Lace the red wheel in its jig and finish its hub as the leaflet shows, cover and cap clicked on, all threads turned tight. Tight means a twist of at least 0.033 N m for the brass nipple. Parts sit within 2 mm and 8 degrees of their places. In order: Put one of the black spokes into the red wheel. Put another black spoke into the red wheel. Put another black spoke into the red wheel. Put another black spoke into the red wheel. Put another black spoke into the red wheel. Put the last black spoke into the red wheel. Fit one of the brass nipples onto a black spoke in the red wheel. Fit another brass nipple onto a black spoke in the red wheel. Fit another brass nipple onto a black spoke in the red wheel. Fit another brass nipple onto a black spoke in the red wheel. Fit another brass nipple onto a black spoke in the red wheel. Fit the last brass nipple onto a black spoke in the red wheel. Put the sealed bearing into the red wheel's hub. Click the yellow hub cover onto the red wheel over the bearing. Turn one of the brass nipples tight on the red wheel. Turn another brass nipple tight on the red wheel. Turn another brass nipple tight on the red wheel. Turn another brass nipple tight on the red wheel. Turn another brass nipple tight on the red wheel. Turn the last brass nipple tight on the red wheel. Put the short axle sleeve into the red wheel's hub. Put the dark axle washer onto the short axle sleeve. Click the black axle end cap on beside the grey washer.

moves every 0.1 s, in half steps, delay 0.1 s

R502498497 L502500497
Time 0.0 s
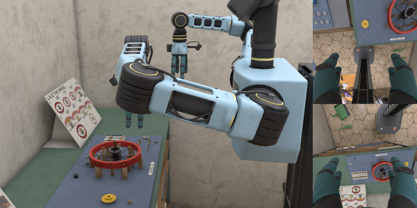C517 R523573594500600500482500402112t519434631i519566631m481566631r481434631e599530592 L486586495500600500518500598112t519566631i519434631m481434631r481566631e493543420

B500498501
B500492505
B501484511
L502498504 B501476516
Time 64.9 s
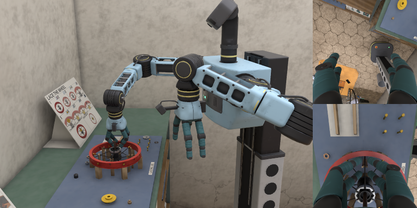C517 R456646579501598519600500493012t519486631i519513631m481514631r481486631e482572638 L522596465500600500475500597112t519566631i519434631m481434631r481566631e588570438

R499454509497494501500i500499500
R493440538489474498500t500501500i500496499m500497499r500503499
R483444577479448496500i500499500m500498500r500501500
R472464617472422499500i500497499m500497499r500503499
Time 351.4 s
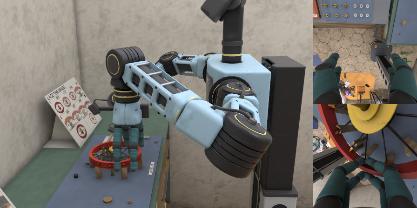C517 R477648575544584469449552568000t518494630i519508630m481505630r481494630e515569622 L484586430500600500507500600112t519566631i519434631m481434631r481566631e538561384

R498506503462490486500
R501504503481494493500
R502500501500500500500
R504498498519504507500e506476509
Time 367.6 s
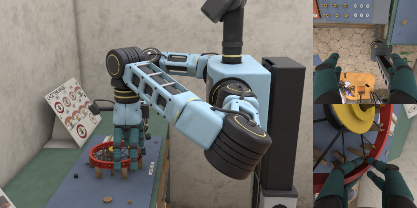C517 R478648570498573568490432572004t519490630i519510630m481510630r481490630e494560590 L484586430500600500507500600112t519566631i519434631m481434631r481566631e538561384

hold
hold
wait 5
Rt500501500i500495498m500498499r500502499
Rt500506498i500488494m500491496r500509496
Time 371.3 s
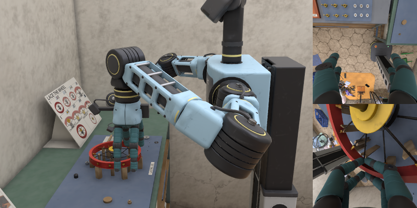C517 R476647575546582466448555565000t518492629i519506629m481507630r481493629e514569621 L485586430500600500507500600112t519566631i519434631m481434631r481566631e538561384

hold
R504504498500500500500
hold
hold
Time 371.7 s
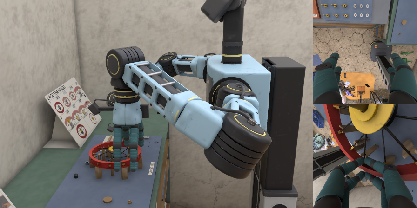C517 R476647575544584468448553567000t518492629i519506629m481507630r481493629e514568621 L484586430500600500507500600112t519566631i519434631m481434631r481566631e538561384

R500500500
hold
hold
R503500499i499498499
R502500501i499499499
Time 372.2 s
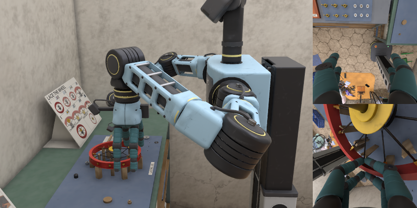C517 R476647575545584468448553567000t518492629i519506629m481507630r481493629e514568621 L484586430500600500507500600112t519566631i519434631m481434631r481566631e538561384

Ri499499499
Rt501503499i499498499m500496498r500504498
Ri499498500
Ri499498500
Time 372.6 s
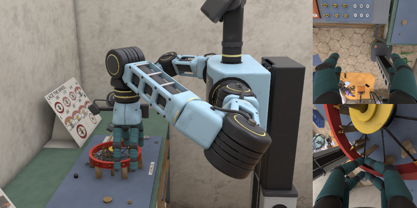C517 R476647575545584468448553567000t519492629i519506629m481506629r481494629e514568621 L484586430500600500507500600112t519566631i519434631m481434631r481566631e538561384

Rt500502499i499499500m500498499r500502499
Rt499500500i500500499m500499500r500500501
Rt500498500i500502499m500502500r500498500
Ri500502500
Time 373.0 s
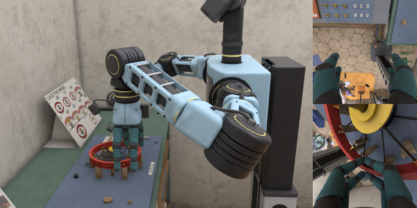C517 R476647575545584468448553567000t518492629i519506629m481507630r481493630e514568621 L484586430500600500507500600112t519566631i519434631m481434631r481566631e538561384

R501498498505502503500t500499500
R502496497515506507500
R503492492535512515500t500498500i500502500m500502500r500498500
R507488485561520526500
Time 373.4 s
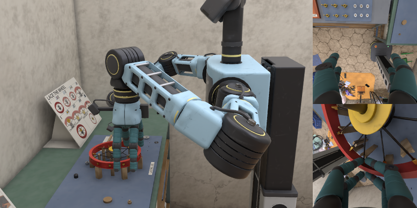C517 R475647575542586472449549571001t518490629i519507629m481508629r481492629e515568622 L484586430500600500507500600112t519566631i519434631m481434631r481566631e538561384

R510486480586528537500
R513490475601536546500
R512498472606538554500t500498501i500502501m500500501r500499501
R511506474603536557500t500500501i500499501m500498500r500502500e408464375
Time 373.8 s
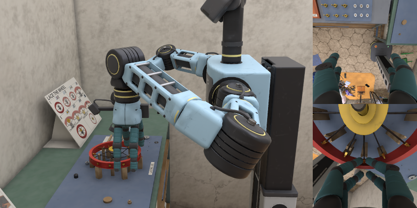C517 R477646573522597513458497591005t518488629i519509629m481510630r481490629e512560619 L484586430500600500507500600112t519566631i519434631m481434631r481566631e538561384

R510512480594532554500t500498501i500503502m500501501r500499501
R507514488576526545500t500501500i500498500m500498499r500502499
R506514494554518534500t500500501i500503501m500503501r500497501
R506510499536510522500m500503501r500497501
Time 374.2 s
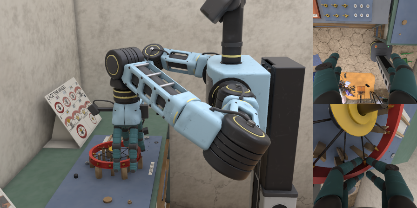C517 R477648571502580559483442579006t518487630i519510630m481509630r481491630e497556598 L484586429500600500507500600112t519566631i519434631m481434631r481566631e538561384

R506506501520506513500i500500501m500501501r500499501
Rt500501499i500495499m500495499r500504499
Rt500501499
R501504503t500501499i500495498r500505498
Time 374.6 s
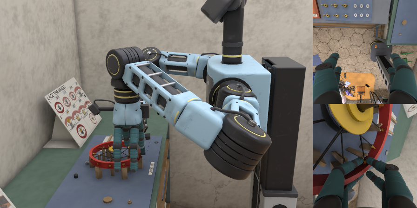C517 R478648571498573569491431572003t518490630i519509630m481508630r481491630e494559589 L484586430500600500507500600112t519566631i519434631m481434631r481566631e538561384

Rr500503499
Ri500497499
hold
hold
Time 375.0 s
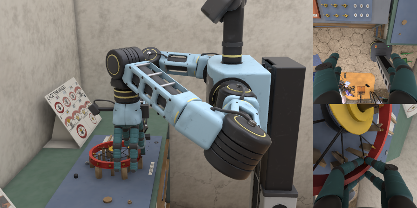C517 R478648571498573569491431572002t518490629i519508630m481507630r481493629e494559589 L485586430500600500507500600112t519566631i519434631m481434631r481566631e538561384

Rt500503499i500492496m500493497r500506497
Rt500509497i500484492m500485493r500514493
Rt500513494i500477487m500479488r500521489
Rr500520489
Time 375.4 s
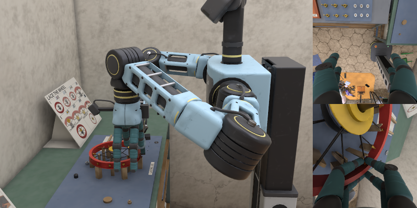C517 R478648571498573569491431572000t518492629i519507630m481505629r481494629e494559589 L484586430500600500507500600112t519566631i519434631m481434631r481566631e538561384

R502500504496498495500t500513494m500480488r500520489
R501500506485494491500
R500498507469490481500t500511495i500480489m500483490r500517490e524498564
R501494510451484472500t500508497i500483492m500486493r500514493e544500600
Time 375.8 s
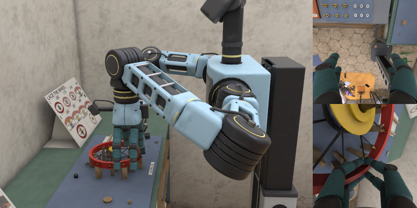C517 R478648571500577563486437577000t518492629i519507630m481505629r481495629e495558594 L484586430500600500507500600112t519566631i519434631m481434631r481566631e538561384

R499494513439480465500t500509496i500481490m500483491r500516491e556504610
R498494515433478463500t501511495i500478488m500481489r500519490
R495496516432476462500t501512494i500477487m500480488r500520489
R495496516431476464500
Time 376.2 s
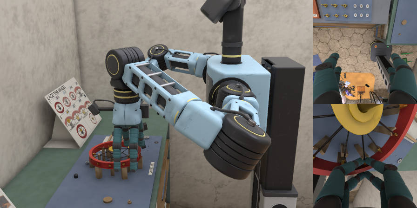C517 R477647572512594532466473590000t519492629i519507630m481505629r481495629e505559612 L484586430500600500507500600112t519566631i519434631m481434631r481566631e538561384

R495498516430476466500t500512494
R495500516428476467500
R495504516428476467500
R493504515427476469500
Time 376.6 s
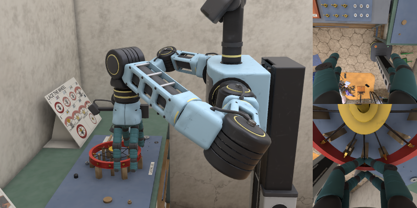C517 R477647574530595496452519586000t519492629i519507630m481505629r481495629e514563621 L484586430500600500507500600112t519566631i519434631m481434631r481566631e538561384

R493506515429476470500
R494508513428476472500
R495508511431478474500
R497508508443484479500
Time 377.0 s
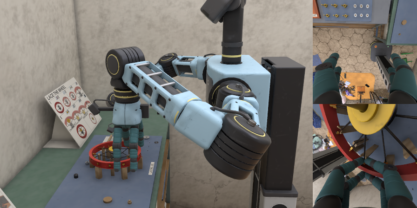C517 R476648575546582467449555566000t519492629i519506630m481505629r481495629e515569622 L484586430500600500507500600112t519566631i519434631m481434631r481566631e538561384

R498506503457488485500
R501504503
R503500499497500501500
R506498499517506506500
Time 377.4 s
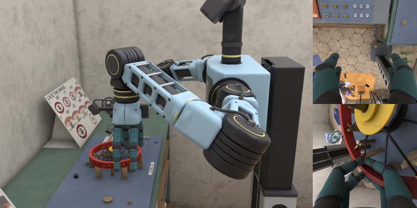C517 R475649575555569453450572548000t519492629i519506630m481505629r481495629e512576618 L484586430500600500507500600112t519566631i519434631m481434631r481566631e538561384

R507496497530510512500t500511495i500481490m500482490r500517491e509466515
R505494496538512514500t500507497i500488494m500489494r500510495
R505494496535510515500t500505498i500491496m500492496r500508496
Ri501492496m500493496r500507496
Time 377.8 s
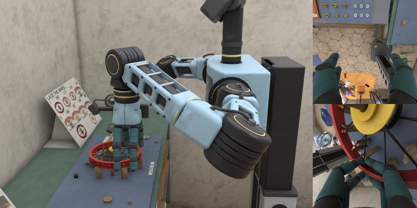C517 R476648575547581465449557564000t519491630i519506630m481506629r481494629e514570621 L484586430500600500507500600112t519566631i519434631m481434631r481566631e538561384

hold
R503500499502502501500i501491496r500507497
Ri501491496
Ri501491496
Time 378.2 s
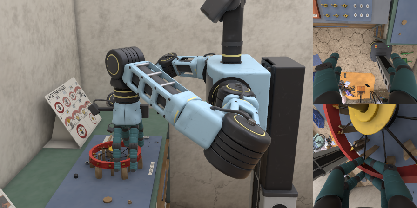C517 R476648575545584468448553567000t519491630i519507630m481506629r481494629e515569622 L484586430500600500507500600112t519566631i519434631m481434631r481566631e538561384

Rt500504499i501493497m500494498r500506498
Rt500502500i500497499m500498499r500502499
R502498501502500501500t500499500i500501500m500501500r500499500
R500494500511502505500t500499500i500502500m500501500
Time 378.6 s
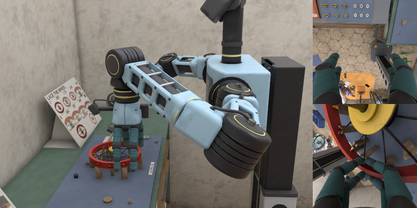C517 R476648575544584468448553567002t519490630i519508630m481507630r481493630e515569622 L484586430500600500507500600112t519566631i519434631m481434631r481566631e538561384

R499488497524508510500t500500499i500500499m500499500
R504484490548516521500t500499500i500501500m500501500r500498500
R507484485573526531500t500498500i500501500m500502500
R512488477594532542500
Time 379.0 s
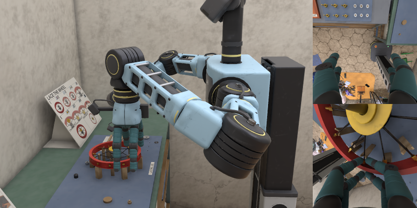C517 R476646574534593487450530582004t519489630i519509630m481508630r481491630e515564622 L484586430500600500507500600112t519566631i519434631m481434631r481566631e538561384

R512494472603536550500t500501500i500503500m500502500r500498500
R512502472604538555500t500501501i500503501m500503501r500497501
R509510477602536556500t500500501e404482363
R508512484584530550500
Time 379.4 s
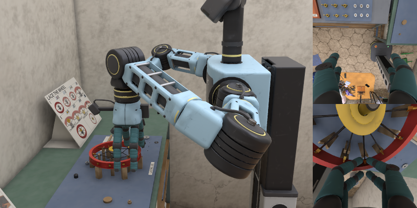C517 R477646572512593534467471590007t519489631i519511631m481510630r481490630e506558613 L484586430500600500507500600112t519566631i519434631m481434631r481566631e538561384

R506514490566520541500m500502500
R507510497544514527500m500501500r500499500
R506508501527508517500i500499500
Rt500503499i500495498m500495499r500504499
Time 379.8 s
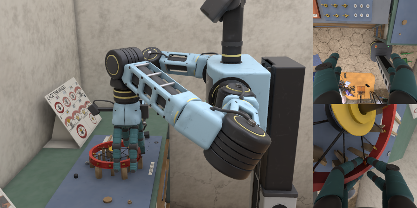C517 R478648570499575566489434575008t519489631i519512631m481512631r481488631e495559594 L484586430500600500507500600112t519566631i519434631m481434631r481566631e538561384

hold
hold
Ri500497499r500503499
hold
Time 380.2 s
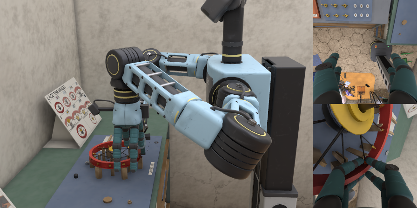C517 R478648570498573568491432572003t519491630i519510630m481508630r481492630e494560591 L484586430500600500507500600112t519566631i519434631m481434631r481566631e538561384

Rt500501500i500497499m500499500
hold
hold
Rt500504498i500491497m500494497r500506498
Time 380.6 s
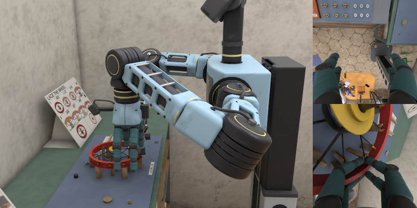C517 R478648570498573568491432572002t519491630i519509630m481507630r481492629e494560591 L484586430500600500507500600112t519566631i519434631m481434631r481566631e538561384

Rt500510495i500483492m500486492r500514493
Rt500514493i500477488m500480488r500520489
Rr500519489
R502500504495500497500i500478488
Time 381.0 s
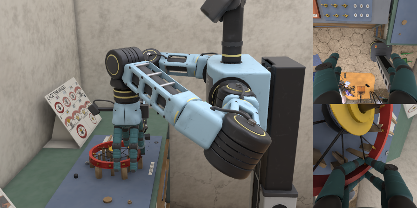C517 R478648571498573568491432572000t519493629i519508630m481505629r481495629e494560591 L484586430500600500507500600112t519566631i519434631m481434631r481566631e538561384

R503500507485496491500
R504498509471490482500
R502494513454484472500
R499494516441480466500
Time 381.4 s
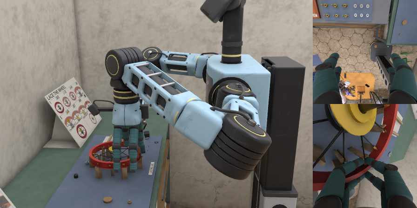C517 R478648571502582557481444581000t519493629i519508630m481505629r481495629e497558599 L484586430500600500507500600112t519566631i519434631m481434631r481566631e538561384

R498494518433476463500
R498496518431476464500
R497498517431476464500
R497500517431476464500
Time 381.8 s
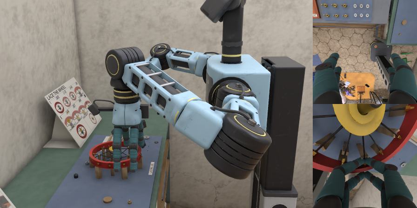C517 R477647573516596523461485591000t519493629i519507630m481505629r481495629e508558615 L484586430500600500507500600112t519566631i519434631m481434631r481566631e538561384

R497502517430476466500
R496502518428476467500
R497504517427476469500
R495506516429476470500
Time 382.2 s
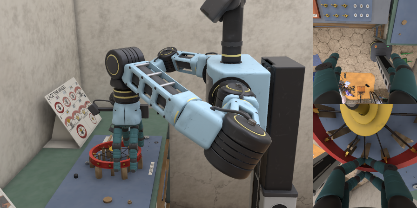C517 R476647574532594491451525584000t519493629i519507630m481505629r481495629e514563621 L484586430500600500507500600112t519566631i519434631m481434631r481566631e538561384

R496510514428476472500
R497510512431480474500
R498510511443484479500
R500508507459488486500
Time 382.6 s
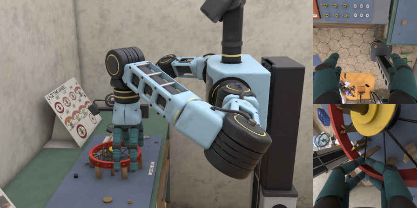C517 R476648575550577461449563559000t519493629i519506630m481505629r481495629e514571621 L484586430500600500507500600112t519566631i519434631m481434631r481566631e538561384

R501504506476492492500
R505502503497498498500
R506498501517504506500
R507496500532510513500e513464517
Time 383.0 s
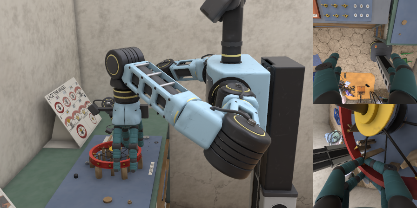C517 R475649575554570454450572549000t519493629i519506629m481505629r481495629e512576618 L484586430500600500507500600112t519566631i519434631m481434631r481566631e538561384

R508496498540512515500
R508496498535510515500
R507498500523506509500
hold
